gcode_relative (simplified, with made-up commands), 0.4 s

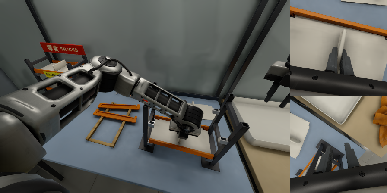R 571 -246 284, 2 -11 -99, -50 -86 9, 28. L 472 16 77, 38 5 -92, 14 -99 0, 8. Base. Head 24 39. Camera 118 35 547, 70 32 -63, 41 -91 0

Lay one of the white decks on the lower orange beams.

T2 G91 G1 X0.0 Y-0.2 Z-0.8 A0.0 B0.0 C0.0 S31.6
